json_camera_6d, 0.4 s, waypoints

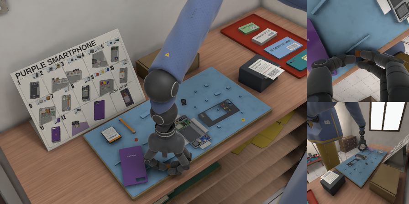R 49 219 1244, 7 73 68, 99 4 -15, 6, tips 0 -16 158, 15 15 160, -15 10 160. Camera 1034, -8 -73 -68
{"arm": {"position": [0.049, 0.219, 1.244], "rotation": [0.134, -0.682, 0.719, 0.988, 0.037, -0.149], "gripper": 0.006, "thumb": [0.000, -0.016, 0.158], "index": [0.015, 0.015, 0.160], "middle": [-0.015, 0.010, 0.160]}}

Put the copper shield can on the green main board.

{"arm": {"position": [0.049, 0.219, 1.244], "rotation": [0.134, -0.682, 0.719, 0.988, 0.037, -0.148], "gripper": 0.000, "thumb": [0.000, -0.013, 0.157], "index": [0.015, 0.012, 0.158], "middle": [-0.015, 0.007, 0.158]}}
